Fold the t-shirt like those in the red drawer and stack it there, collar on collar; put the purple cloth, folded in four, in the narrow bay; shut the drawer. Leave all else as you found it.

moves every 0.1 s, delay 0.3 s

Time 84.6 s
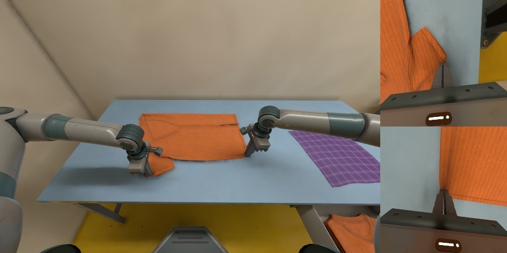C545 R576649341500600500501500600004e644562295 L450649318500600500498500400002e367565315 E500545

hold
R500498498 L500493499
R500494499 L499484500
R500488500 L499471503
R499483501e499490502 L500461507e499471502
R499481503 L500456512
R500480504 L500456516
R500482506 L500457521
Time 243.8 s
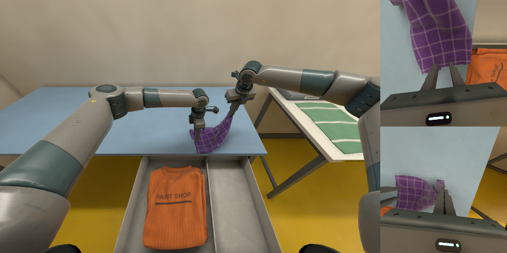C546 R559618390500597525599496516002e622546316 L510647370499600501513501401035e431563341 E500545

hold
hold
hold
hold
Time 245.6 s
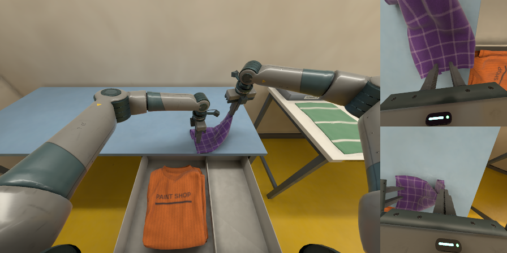C546 R559618390500597525599496516002e622546316 L511651370499600501513501401035e433566341 E500545

hold
hold
L499502499500500500497
hold
L499502499501500500497
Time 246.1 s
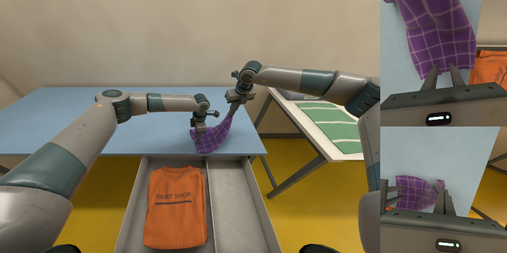C546 R559618390500597525599496516002e623546317 L511652371499600501513501401035e433567341 E500545

hold
L499502499501500500497
hold
L499502499500500500497
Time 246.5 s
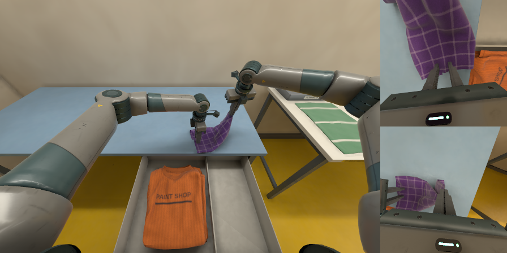C546 R559618390500597525599496516002e622546317 L511652371499600501513501401030e433567341 E500545

hold
L499502499500500500497
hold
L499502499500500500497
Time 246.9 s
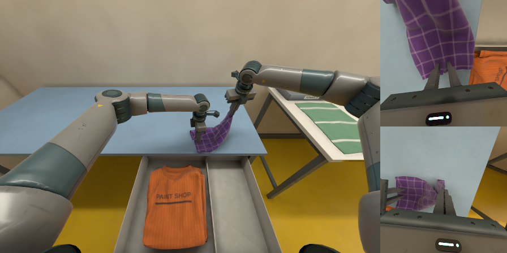C545 R559618390500597525599496516002e622546317 L511652371499600501513501401024e433567341 E500545

hold
L499502499501500500497
hold
L498502498501500500497
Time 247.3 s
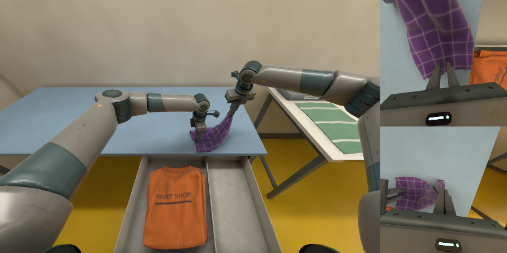C546 R559618390500597525599496516002e622546317 L511652371499600501513501401018e433567341 E500545

hold
L498502499500500500497
hold
L499502499500500500497
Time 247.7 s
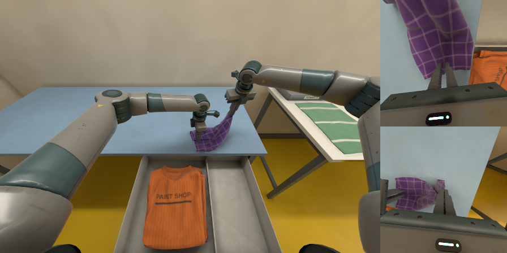C546 R559618390500597525599496516002e622546317 L512652370499600502513502401013e433567341 E500545

hold
L499502499500500500497
hold
hold
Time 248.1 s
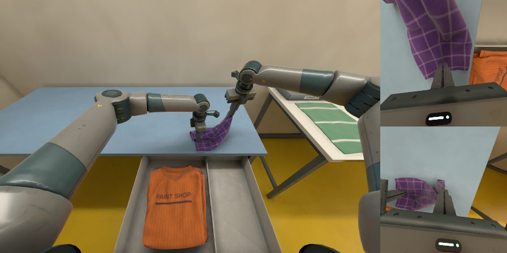C546 R559618390500597525599496516002e622546317 L511652370500600501513501401003e433567341 E500545

hold
hold
L498502499500500500508
hold
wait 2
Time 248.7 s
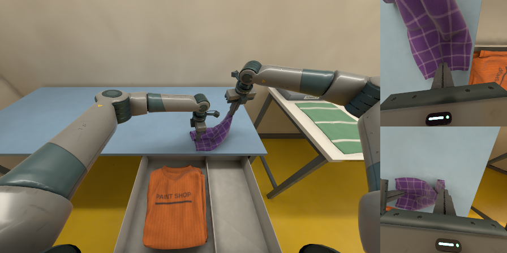C546 R559618390500597525599496516002e622546317 L511652370500600501513501401002e433567341 E500545

hold
hold
hold
L499502499500500500490
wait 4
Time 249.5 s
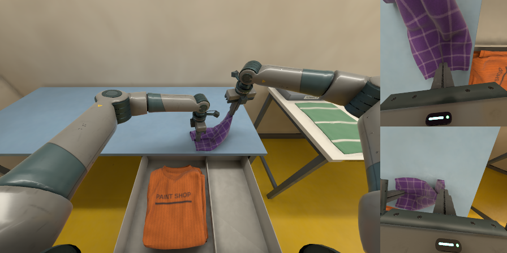C546 R559618390500597525599496516002e622546317 L511652370500600501513501401002e433567341 E500545

R499496499499502500500 L498496499500498500500
R499492500499504501500 L498488498500497500500
R498487501499506501500 L497477498500494500500
R498484501499508502500 L496466496500493500500
R497481502499510502500 L495461495500491500500
R497481503499511503500 L494460494499490500500e493476501
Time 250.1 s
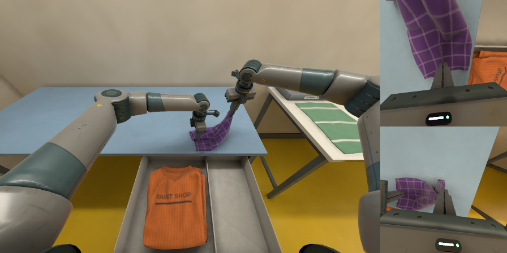C546 R559617390500597524599496514002e622546317 L511651370499600501515501401002e433567340 E500545

R495482505499512503500 L493460494499489499500
R495484506499512502500 L492460493499488500500
R492485508499511502500 L491460491499486500500
R489485510499509502500 L489461490499484500500
